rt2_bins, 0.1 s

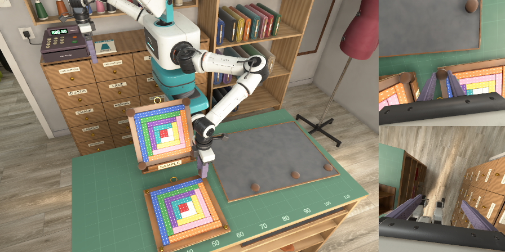R 424 -117 343, 0 0 -100, 0 -100 0, 128. L 144 578 57, 0 0 -100, 11 99 0, 37. Base. Camera 474 1168 939, -31 -67 -68, -91 42 0

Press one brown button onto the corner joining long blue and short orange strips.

0 128 128 128 128 128 128 0 128 129 126 128 128 128 254 128 128 128
